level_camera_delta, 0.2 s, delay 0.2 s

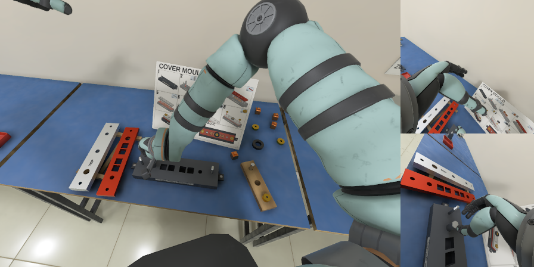R -153 491 296, -7 100 5, -72 -9 69, 26, tips 12 20 104, 21 58 105, 6 59 106. L -207 71 288, 61 52 60, 73 -7 -68, 81, tips 13 10 103, 18 -89 104, 3 -89 105. Base. Head -16 45. Camera 581, 2 77 63, 100 -3 0

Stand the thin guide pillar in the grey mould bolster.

R544496501496489508501t500500500i500500500m500500500 L500500499500500500500 B500500500
